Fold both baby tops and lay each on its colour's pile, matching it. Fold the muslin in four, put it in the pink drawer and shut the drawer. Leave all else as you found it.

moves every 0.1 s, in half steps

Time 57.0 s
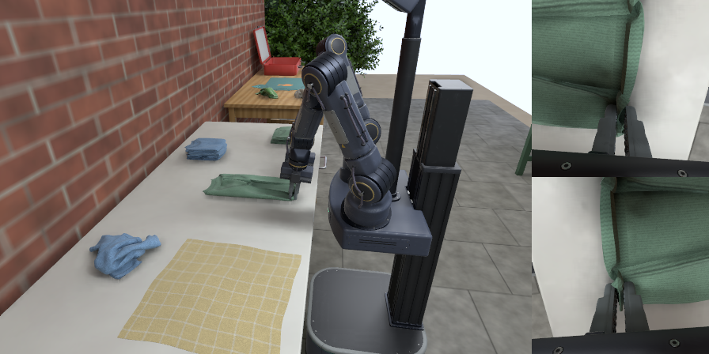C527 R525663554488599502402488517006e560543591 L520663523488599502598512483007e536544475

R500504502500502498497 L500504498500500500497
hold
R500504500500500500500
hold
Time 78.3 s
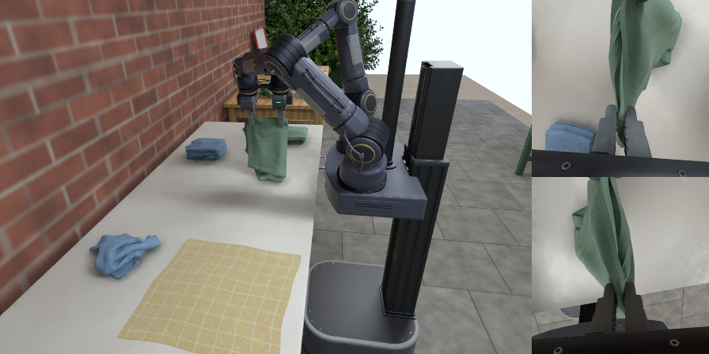C527 R512608572504598518517481597008e569513597 L483608576504597524483524404007e512535492

R510500519504500499500 L510498519504500499500
R506500509
R502498502502500500500
hold
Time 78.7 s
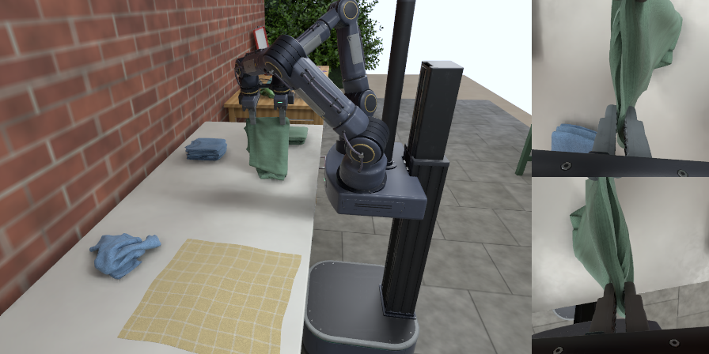C527 R513608574504598520517479596008e570512598 L484608579505597526483526405007e512535493

L504498499
hold
L502498500
hold
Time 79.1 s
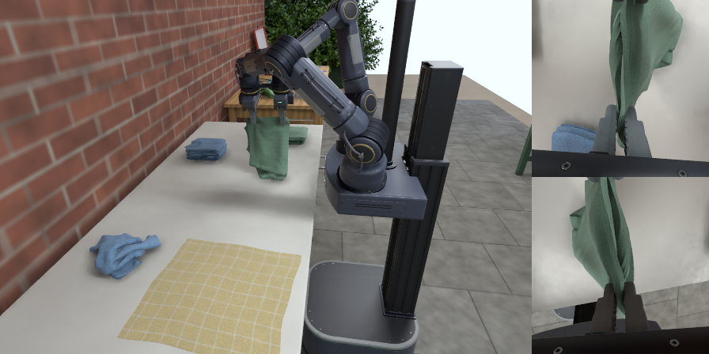C527 R513608574504598520517479596008e570512597 L484608579505597526483526405007e512535493

hold
hold
hold
hold
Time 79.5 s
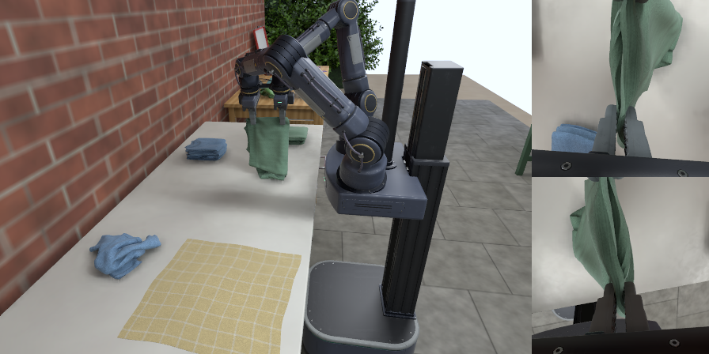C527 R513608574504598520517479596008e570512597 L484608579505597526483526405007e512535493

hold
hold
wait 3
R504496499 L502496500
R504488501 L502488502
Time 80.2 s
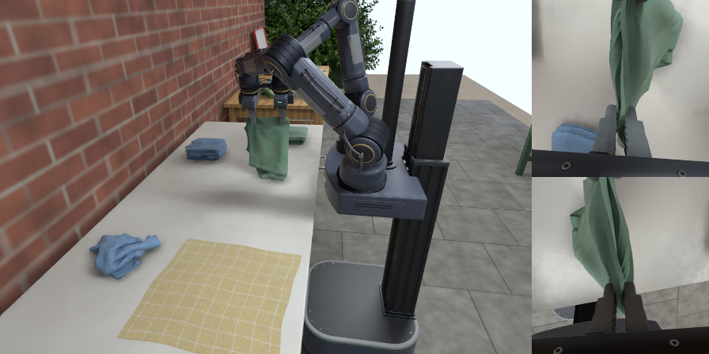C527 R513607574504598520517479596008e570512597 L484608579505597526483526405007e512535493

R505478503 L503476506
R503466508502500500500 L503464508
R504456509504500499500 L506454509502500500500
R506454509 L504452511
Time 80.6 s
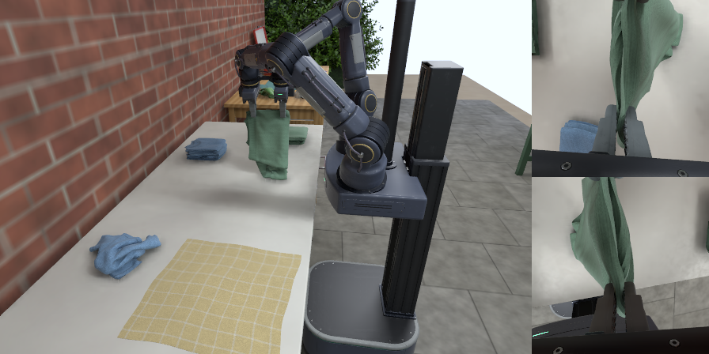C527 R514600576504598522517478596008e573512600 L485600581505596526483527405007e513534494

R506454511504500499500 L504452513504500501500
R504454513 L505454515
R505454515504500499500 L505452515502500500500
R505454515 L505452517502500500500
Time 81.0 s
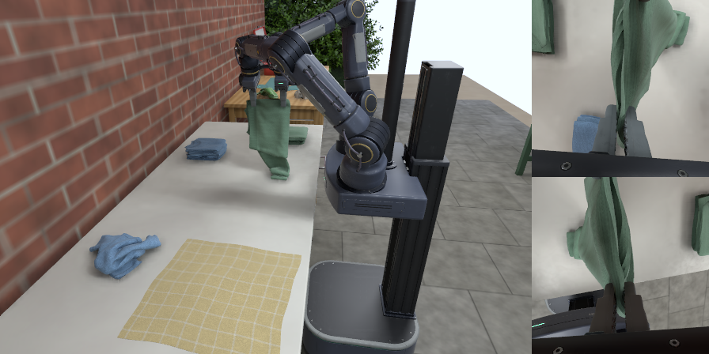C527 R514591579504597523516476596008e577512602 L485591584505596528483528406007e515532496

R505456515504500499500 L505454517504500499500
R505454517506502499500 L505454517504500499500
R508456519506502499500 L506456519
R506454521504500499500 L506456521504500499500
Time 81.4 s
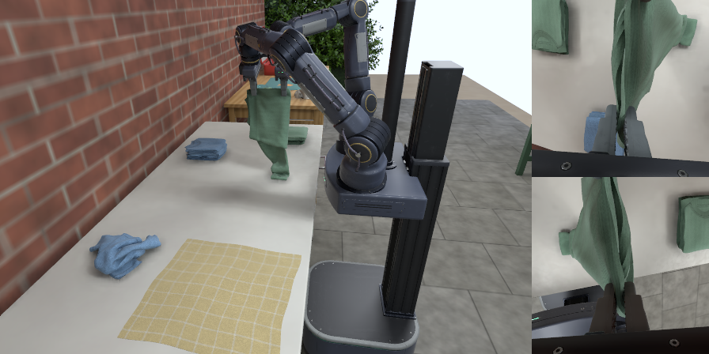C527 R515582582505596526517474595008e580512604 L486582588505595530483530406007e516532500

R506456523504500499500 L506456523
R506458523506500499500 L506458523504500499500
R506458523506500499500 L506458523
R508462521 L506462521
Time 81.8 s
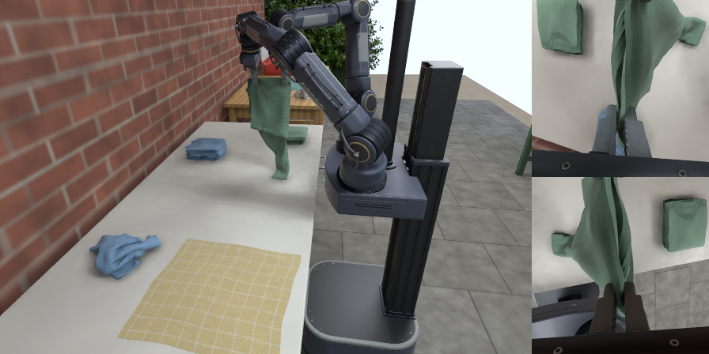C527 R516572588505596529517471594008e583512606 L487572594506595532484533407007e517532505

R508468519504500499500 L508468519502500502500
R505474515 L505476515
R504482509 L503482508502500500500
R503490504502500500500 L503490504
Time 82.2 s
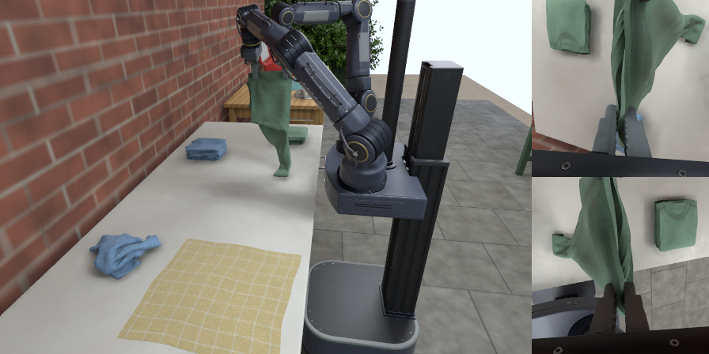C527 R517567592505595530516470594008e584512607 L488567597506594533484533407007e518533510

hold
hold
hold
hold
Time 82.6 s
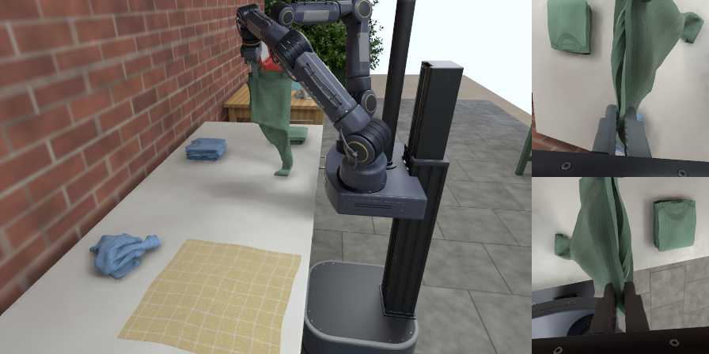C527 R516567592505595530516469594008e584512607 L488567597506594533484533407007e518533510

hold
hold
hold
hold
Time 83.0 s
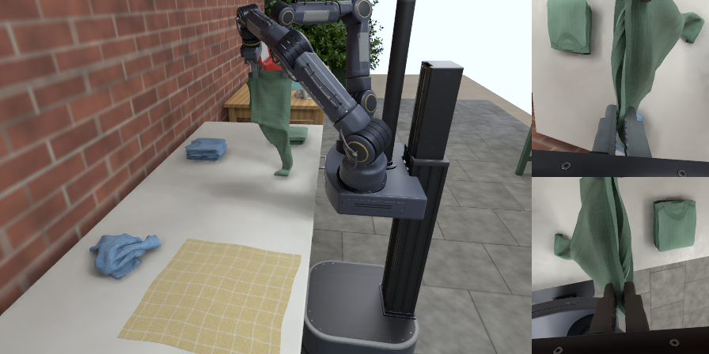C527 R516567592505595530516469594008e584512607 L488567597506594533484533407007e518533510

hold
hold
hold
hold
hold
